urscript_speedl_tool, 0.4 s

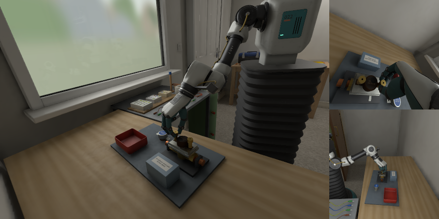R 16 299 472, 0 100 0, -92 0 -39, 9, tips 16 35 124, 24 59 125, 6 59 125, -9 41 57, -21 41 52. Base. Camera 412, -3 40 92, 100 8 0

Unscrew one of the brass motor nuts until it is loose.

speedl(in_tool([-0.003, 0.001, 0.000, 0.00, -0.01, -1.93]), a=5)
rq_move(255)
set_thumb([0.000, 0.000, 0.000])
set_index([0.000, 0.000, 0.000])
set_middle([0.000, 0.000, 0.000])
set_ring([0.000, 0.000, 0.000])
set_little([0.000, 0.000, 0.000])
set_base([0.000, 0.000, 0.000])
